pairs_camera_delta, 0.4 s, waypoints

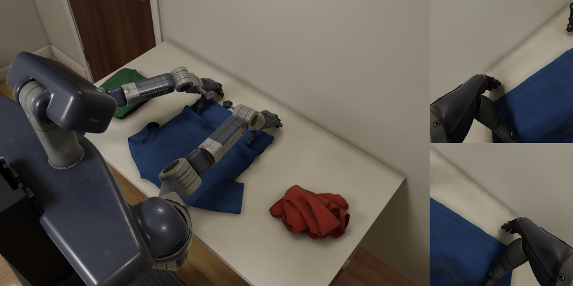R 174 -40 1443, 6 58 81, 67 -63 40, 96, tips 17 -27 116, 21 104 125, 4 106 125, -13 107 122, -28 104 102. L -15 -161 1544, 6 58 81, -67 63 -40, 96, tips 17 28 116, 21 -106 124, 4 -106 126, -13 -107 122, -27 -101 104. Base. Camera 1897, 0 -64 -77

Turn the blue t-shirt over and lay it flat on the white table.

R: position x=+3 y=-3 z=+2 rotation rx=-0.6 ry=-0.4 rz=+0.3 thumb thumb_x=-1 thumb_y=+17 thumb_z=+8 index index_x=+0 index_y=+2 index_z=+0 middle middle_x=+0 middle_y=+0 middle_z=+0 ring ring_x=+0 ring_y=+0 ring_z=+0 little little_x=+0 little_y=+0 little_z=+0 | L: position x=+4 y=-4 z=+2 rotation rx=-0.6 ry=-0.4 rz=+0.3 grip=-5 thumb thumb_x=-2 thumb_y=-20 thumb_z=+9 index index_x=+0 index_y=+0 index_z=+1 middle middle_x=+0 middle_y=+0 middle_z=+0 ring ring_x=+0 ring_y=+0 ring_z=+0 little little_x=-1 little_y=-3 little_z=-2 | base forward=+0 left=+0 turn_left=+0.0
